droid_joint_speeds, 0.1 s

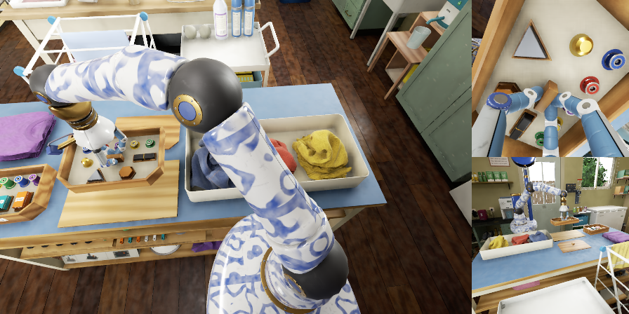R joints -37 41 29 73 -21 69 62, 397 448 193, 4 2 -100, 100 8 4, 7, tips 0 -19 146, 2 6 145, -8 6 143. Torso joints 526. Base. Camera 10 145 736, 54 -5 -84, -10 -100 0

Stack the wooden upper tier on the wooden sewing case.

[-0.01, 0.00, 0.00, -0.01, 0.00, 0.00, 0.01, 0.87, 0.000, 0.000, 0.000, 0.000, 0.000, 0.000, 0.000, 0.000, 0.000, 0.000, -0.002, 0.217, 0.01]
